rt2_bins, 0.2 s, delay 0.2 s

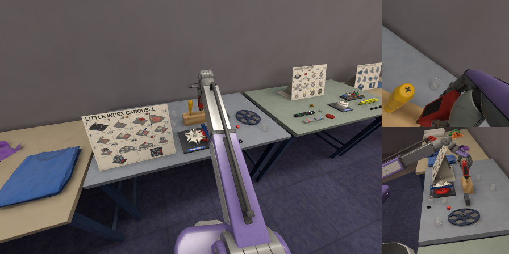R 830 36 190, 2 -6 -100, 100 -1 2, 36, tips 14 16 122, 22 67 123, 5 68 123, -12 67 120, -28 64 108. Base. Camera 40 165 644, 74 -6 -67, -8 -100 0

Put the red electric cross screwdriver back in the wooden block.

0 128 128 127 128 128 128 196 128 114 135 128 136 130 128 133 130 128 132 130 128 128 128 128 128 128
